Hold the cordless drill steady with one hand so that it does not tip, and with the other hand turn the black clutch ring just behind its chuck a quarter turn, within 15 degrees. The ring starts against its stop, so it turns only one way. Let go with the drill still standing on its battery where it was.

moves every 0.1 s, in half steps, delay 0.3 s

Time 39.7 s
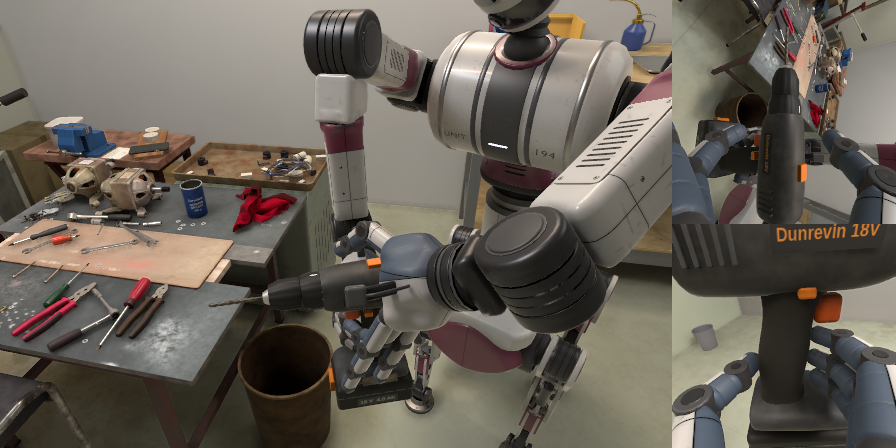C533 R513621369513511401401501487042t500469645i523532647m500529646r477532646e504535433 L503587352440555558492423564072t500546645i523398630m500456647r477398630e598528364

L471526533t500496500i500500499m500506500r500500499
L472524532t500497500i500499499m500503500r500499499
L475522529498500499500t500495500i500499499m500507500r500499499
L480520525t500488499i500501501m500517498r500501501
L486514519t500498500i500498498m500503500r500498498
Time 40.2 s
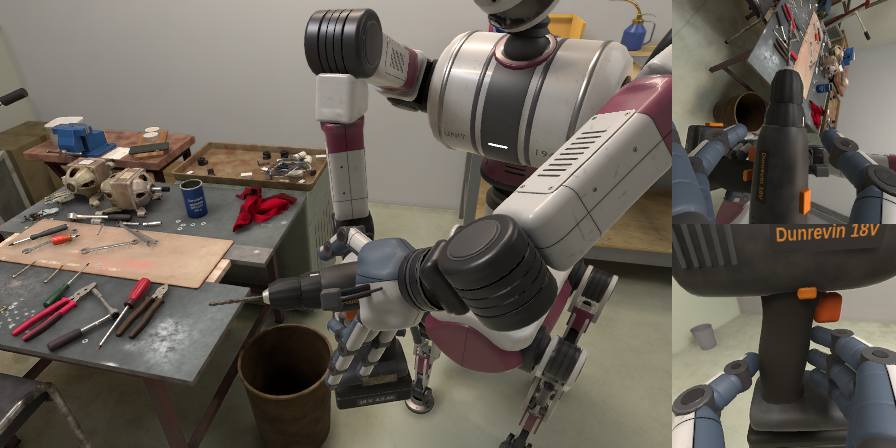C533 R513621369513511401401501487042t500469645i523532647m500529646r477532646e505535433 L498592358441555559490423563069t500545645i523399630m500458647r477399630e593530366

L492508512t500499500i500497497m500497500r500497497
hold
Li500496496r500496496
L500496503t500496500i500497497m500505500r500497497
Lt500488500m500512500
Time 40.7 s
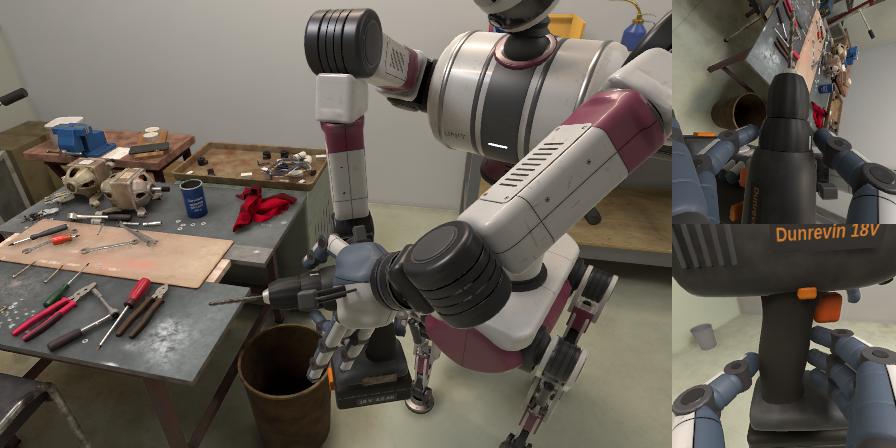C533 R513621369513511401401501487042t500469645i523532647m500529646r477532646e505535433 L492598363441556558490423563054t500538645i523400632m500466646r477400632e589532367

Lm500512500
Lt500492500m500506500
Lt500493498i500498498m500511497r500498498
Lt500484495i500501500m500527490r500501500
Lt500474490i500503503m500540481r500503503
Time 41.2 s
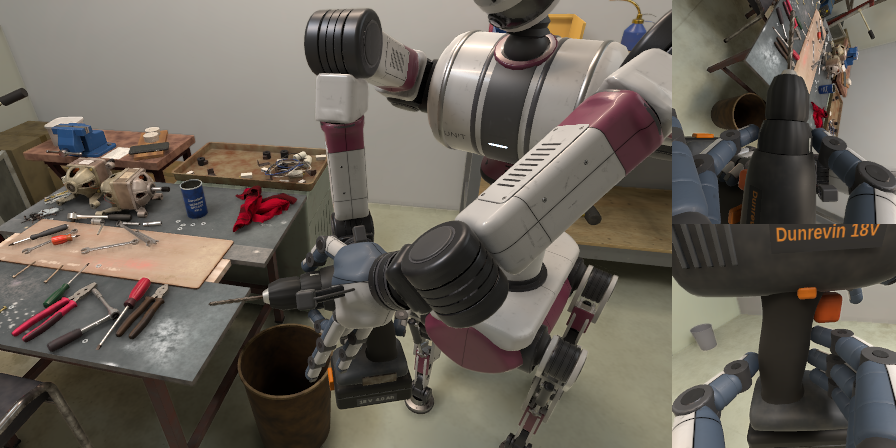C533 R513621369513511401401501487042t500469645i523532647m500529646r477532646e505535433 L492598364441556558490423563043t500532645i523401632m500471647r477401632e589532367

Li500505504r500505504
Lt500472490i500504503m500540482r500504503
Lt500473490i500505503m500540481r500505503
Li500504503r500504503
Li500504502r500504502
Li500505503r500505503
Li500503502r500503502
